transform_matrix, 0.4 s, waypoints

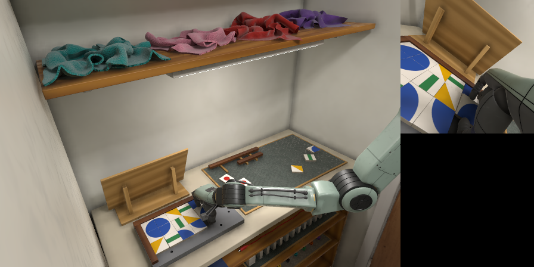R 506 481 26, 19 2 -98, 98 6 20, 27, tips 22 25 129, 22 88 130, 8 54 76, -14 52 67. Camera -152 783 769, 79 -38 -48, -46 -89 -6
matrix: -0.062 0.979 0.195 0.506 0.998 0.059 0.019 0.481 0.007 0.195 -0.981 0.026; gripper: 0.027; thumb: 0.022 0.025 0.129; index: 0.022 0.088 0.130; middle: 0.008 0.054 0.076; ring: -0.014 0.052 0.067

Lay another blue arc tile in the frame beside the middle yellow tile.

matrix: -0.062 0.979 0.195 0.506 0.998 0.059 0.020 0.481 0.008 0.196 -0.981 0.026; gripper: 0.025; thumb: 0.021 0.025 0.129; index: 0.022 0.087 0.130; ring: -0.014 0.051 0.068
